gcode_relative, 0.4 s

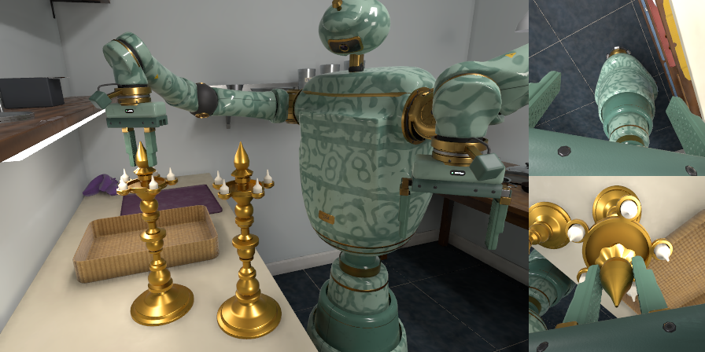R 581 -118 365, 0 0 -100, 72 -69 0, 31. L 257 365 284, -1 0 -100, 57 -82 0, 110. Base. Camera 741 592 523, -53 -80 -28, -83 56 -3

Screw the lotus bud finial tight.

T1 G91 G1 X-0.9 Y-0.4 Z-1.0 A0.0 B0.0 C-47.8 S1.3
